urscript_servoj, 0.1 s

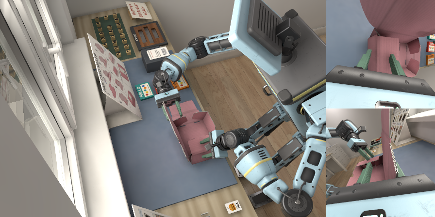R joints 77 40 -52 89 -46 55 -72, 544 -82 140, 0 99 -14, 99 -2 -10, 50. L joints 96 48 -78 130 -129 67 77, 468 96 87, 42 -41 -81, -20 -91 36, 51. Torso joints 359. Base. Camera 812 767 1326, -15 -60 -79, -95 30 -4
servoj([1.3439, 0.7025, -0.9053, 1.5540, -0.7949, 0.9583, -1.2594]) # right
rq_move(140) # right
servoj([1.6764, 0.8315, -1.3603, 2.2730, -2.2461, 1.1636, 1.3469]) # left
rq_move(136) # left
set_torso([0.359])
set_base([0.000, 0.000, 0.0000])

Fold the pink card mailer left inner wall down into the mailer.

servoj([1.3352, 0.7369, -0.8777, 1.5428, -0.7689, 1.0036, -1.2766]) # right
rq_move(47) # right
servoj([1.6754, 0.8260, -1.3693, 2.2595, -2.2481, 1.1756, 1.3436]) # left
rq_move(137) # left
set_base([0.000, 0.000, 0.0001])
